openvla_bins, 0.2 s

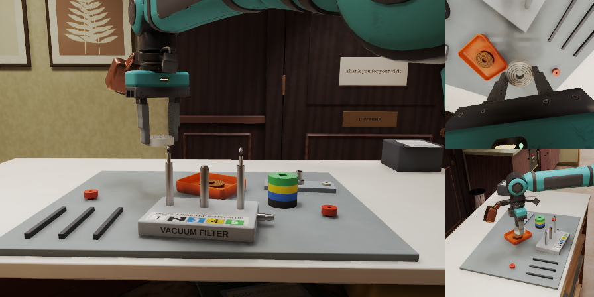R -121 -24 694, 0 98 17, -79 10 -60, 49. Base. Camera 231, 0 -99 -17

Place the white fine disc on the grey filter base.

147 119 100 128 128 128 90 128 128 128
